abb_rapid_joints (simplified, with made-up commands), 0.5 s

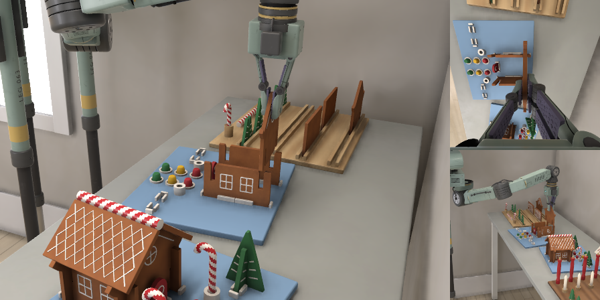R joints 62 106 -80 78 -76 103 -76, 762 -201 189, 1 0 -100, 100 10 1, 7. Torso joints 619. Base. Camera 1005 -1017 474, -34 85 -40, 92 39 3
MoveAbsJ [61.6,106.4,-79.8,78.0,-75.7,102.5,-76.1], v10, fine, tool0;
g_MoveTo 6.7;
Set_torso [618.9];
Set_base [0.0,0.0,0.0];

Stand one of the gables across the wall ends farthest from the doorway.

MoveAbsJ [62.3,103.6,-82.1,81.2,-78.0,99.6,-75.3], v100, fine, tool0;
g_MoveTo 7.1;
Set_base [0.0,-0.1,0.0];
